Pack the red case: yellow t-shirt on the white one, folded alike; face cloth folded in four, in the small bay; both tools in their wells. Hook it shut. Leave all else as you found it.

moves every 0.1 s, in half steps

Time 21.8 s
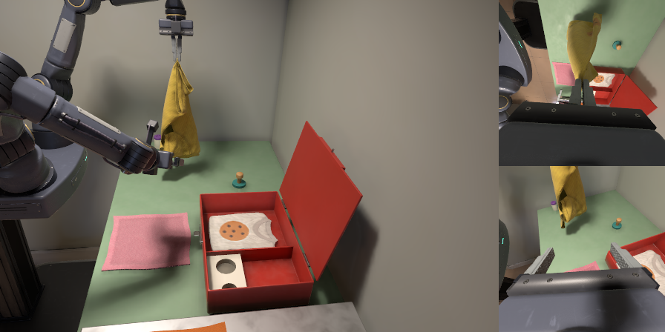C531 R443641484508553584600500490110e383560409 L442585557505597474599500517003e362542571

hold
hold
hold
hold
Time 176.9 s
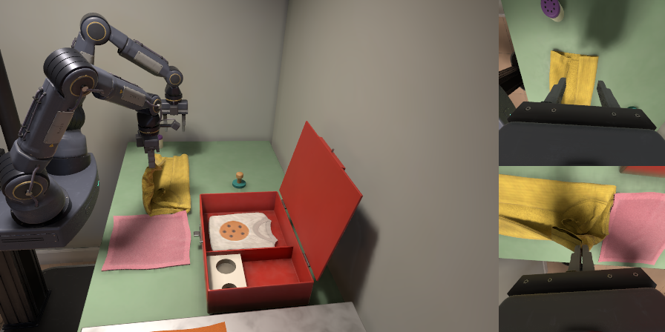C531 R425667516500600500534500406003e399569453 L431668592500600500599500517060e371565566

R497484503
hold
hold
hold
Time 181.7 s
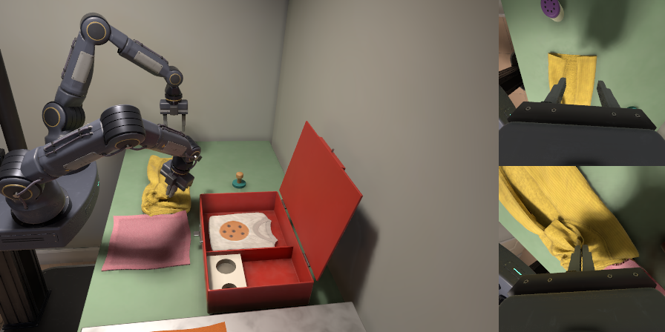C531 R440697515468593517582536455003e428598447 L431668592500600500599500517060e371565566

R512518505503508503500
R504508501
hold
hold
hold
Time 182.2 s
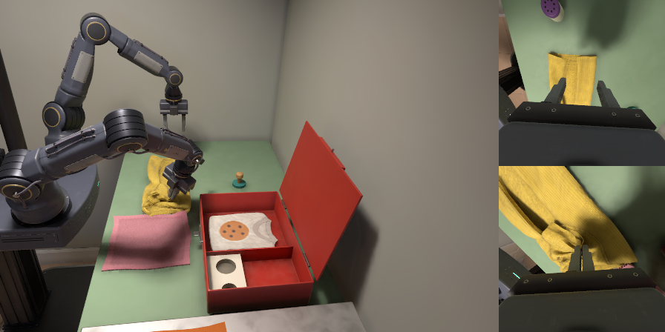C531 R441699516468593519580537453003e429600447 L431668592500600500599500517060e371565566

R503498508498504499500e503508503
R508498515498506499500e505508510
R508498518498508499500e503504515
R507498516498508496500e501502517
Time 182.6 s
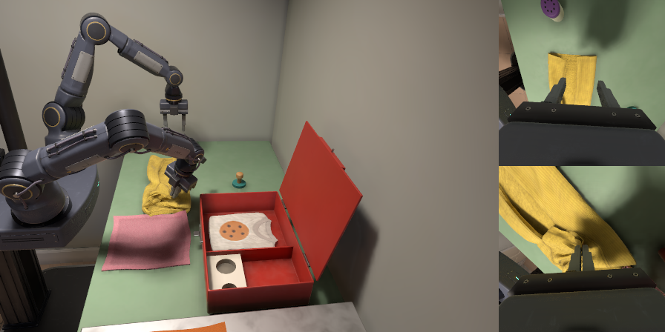C531 R443699518469593519579536450003e430601449 L431668592500600500599500517060e371565566

R507500516498508496500e501502514
R508498515500508497500e501502514
R505500510
hold
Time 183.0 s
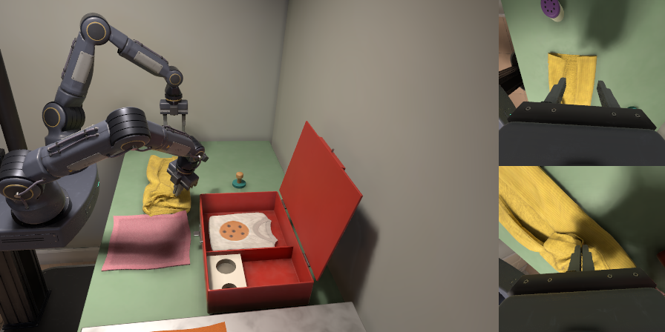C531 R445699521472594520577534446003e430601452 L431668592500600500599500517060e371565566

R498498499
hold
R498498499500500500510
R498500499500500500507
hold
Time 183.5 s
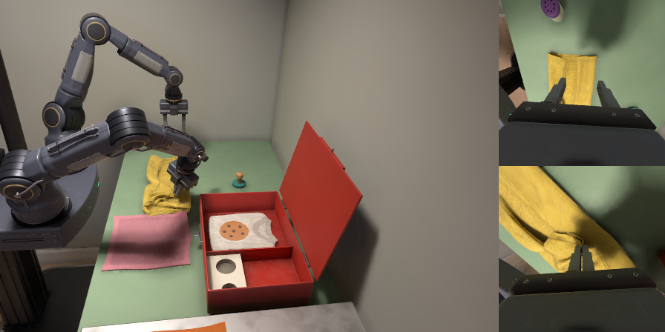C531 R445699521472594520577534446003e430601452 L431668592500600500599500517060e371565566

hold
R498498499500500500505
hold
hold
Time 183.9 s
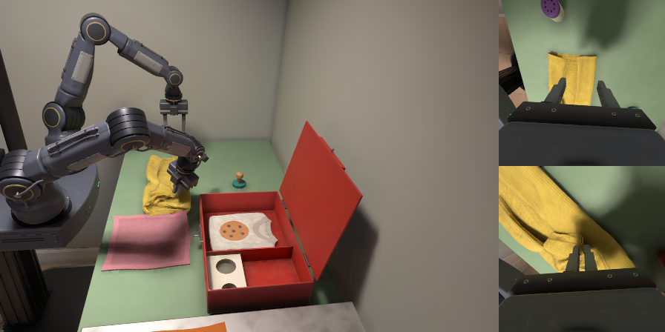C531 R445699521472594520577534446009e430601452 L431668592500600500599500517060e371565566

hold
R498498499500500500509
hold
R498498499500500500503
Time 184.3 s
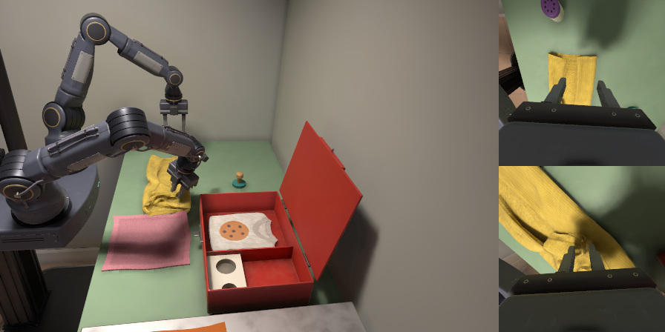C531 R445699521472594520577534446027e430601452 L431668592500600500599500517060e371565566

R501494498
R505490497500500500505
R507488495
R505488497498500499505
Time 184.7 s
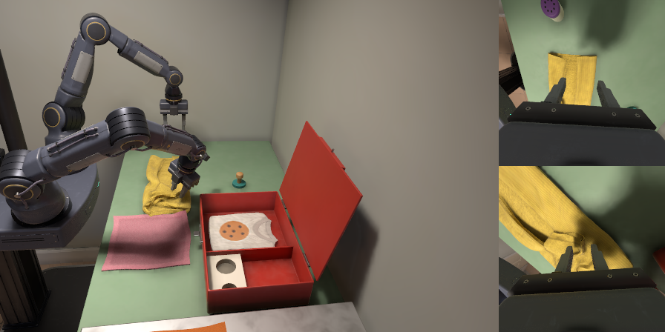C531 R446697521472594520577534446035e429601451 L431668592500600500599500517060e371565566

R503476500495500493500
R500464500492500488505
R500458500490500484500
R499462502489500485500
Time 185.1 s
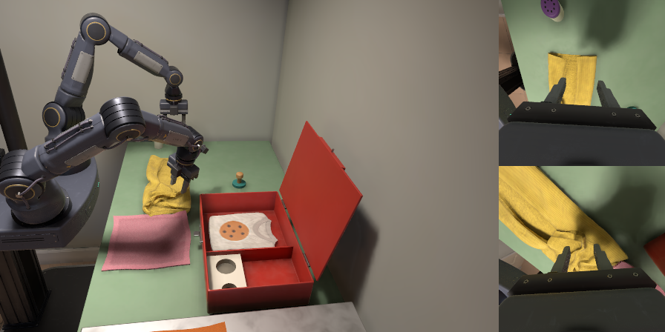C531 R446692521478596516579527445045e425594453 L431668592500600500599500517060e371565566

R499476502494500492500
hold
hold
hold
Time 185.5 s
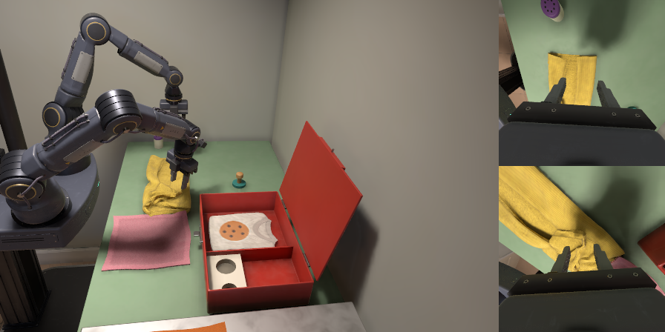C531 R447688521483598512580521444045e423591455 L431668592500600500599500517060e371565566

R480476502495514496513
R464452506492528494526
R455440509491532492500
R454442508492532494539
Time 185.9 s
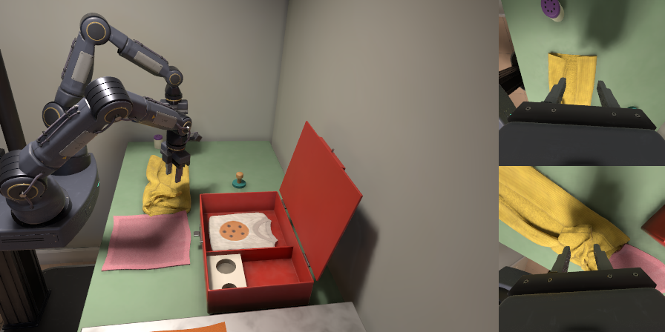C531 R442682522488599510572516433045e416583456 L431668592500600500599500517060e371565566

R455444506492532494500
R456444505490532494540
R455444506490532494500
R455444506492532494524
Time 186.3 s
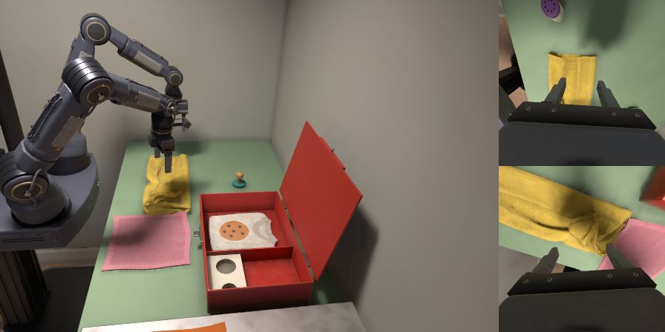C531 R431668524495600505552507415097e405573458 L431668592500600500599500517060e371565566

R456444505492532494500
R459448505491530495500
R473466504493518496500
R489488501498506499500
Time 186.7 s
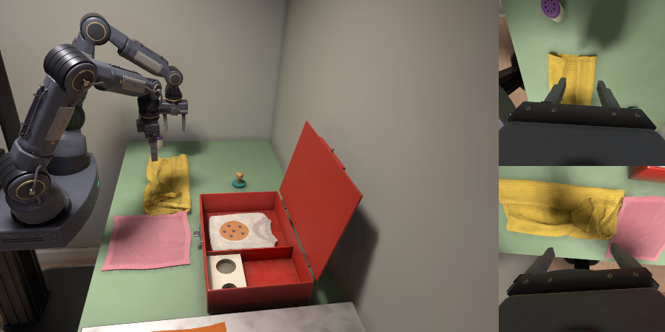C531 R423658525500600500534500406110e396568459 L431668592500600500599500517060e371565566

hold
hold
R495504512500502497496 L502502501498514499497
R491512523500504494491 L506506502498528499500
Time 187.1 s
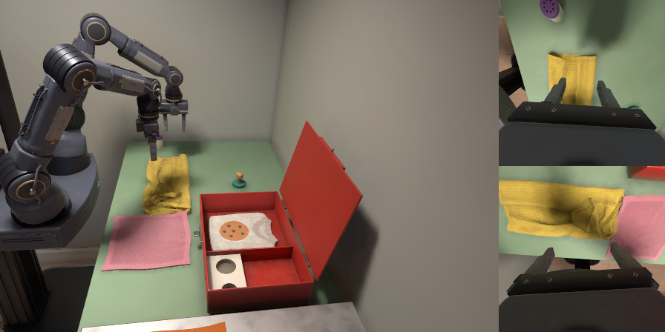C531 R423658526501600500533500406110e396568460 L432668592500600499599500513060e372565567

R488516529 L507508504497534500500
R488516526500502494487 L505510504497534500500
R489514528500504494500 L506510502498532499500
R487512528500504494496 L506508502498532499497
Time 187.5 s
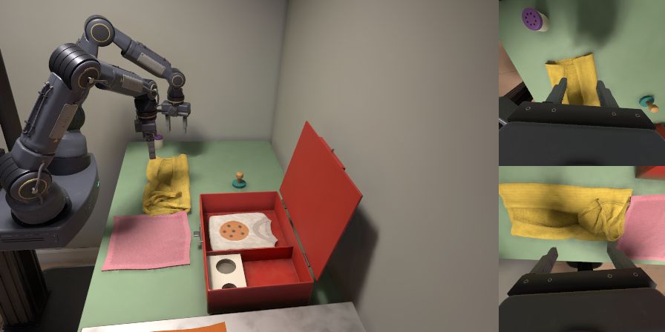C531 R421662533505600499531498405097e396569466 L433670593500600498599500488057e374567569

R488512526502504494500 L506508502497534497500
R488514526502504494495 L506508502496534499500
R489514528500504494500e505510528 L506508502497532500500
R488514529500504494496 L506508502498532499497
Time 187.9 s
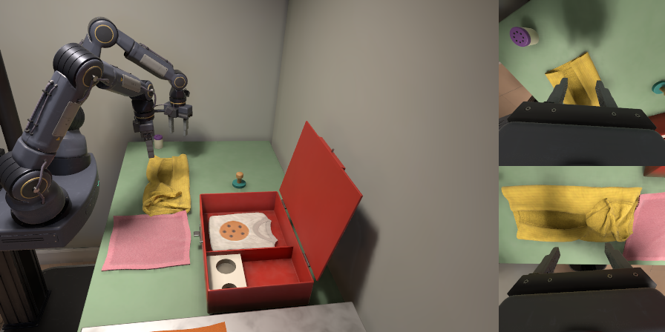C531 R419665538508600500528497404088e396570472 L435672594500600495594498467054e376568572

R488514526500504494500 L506508502498534499500
R488514526500504494495 L505508504498534499500
R489514528502502494500 L506508502497534500500
R488514526502502494496 L507508504497532500497
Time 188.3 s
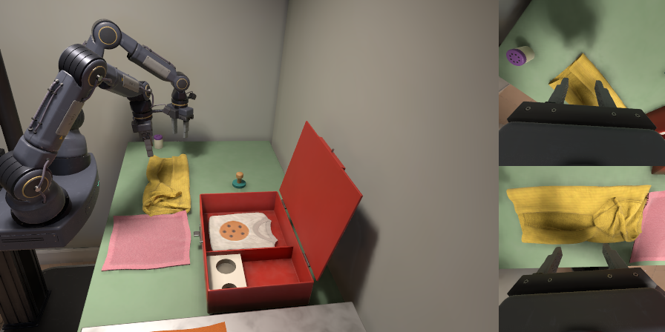C531 R417669545513599499525496403079e395572479 L437675595499600494581497442051e377570575

R488514526500504494500 L506508502498532499500
R488514526500504494495 L506508502497534497500
R489512528500504494500 L505508504497534497500
R490516531500504494494 L506510502498532499500
